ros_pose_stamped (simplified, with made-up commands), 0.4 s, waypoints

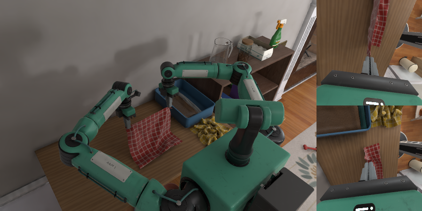R 598 -188 226, -17 0 -99, -99 -1 17, 2. L 598 84 225, -17 0 -99, -99 0 17, 2. Base. Camera -177 554 1158, 57 -49 -66, -62 -78 4
right_pose: {position: {x: 0.5977, y: -0.1878, z: 0.2261}, orientation: {x: 0.707, y: -0.702, z: -0.059, w: 0.059}}
right_gripper: {position: 0.0016}
left_pose: {position: {x: 0.5977, y: 0.0837, z: 0.2254}, orientation: {x: 0.703, y: -0.706, z: -0.061, w: 0.059}}
left_gripper: {position: 0.0018}
base: {forward: 0.0000, left: 0.0000, turn_left: 0.000}

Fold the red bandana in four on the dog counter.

right_pose: {position: {x: 0.6403, y: -0.1878, z: 0.1868}, orientation: {x: 0.707, y: -0.702, z: -0.058, w: 0.058}}
right_gripper: {position: 0.0036}
left_pose: {position: {x: 0.6412, y: 0.0830, z: 0.1862}, orientation: {x: 0.704, y: -0.707, z: -0.047, w: 0.047}}
left_gripper: {position: 0.0026}
base: {forward: 0.0000, left: -0.0005, turn_left: 0.000}
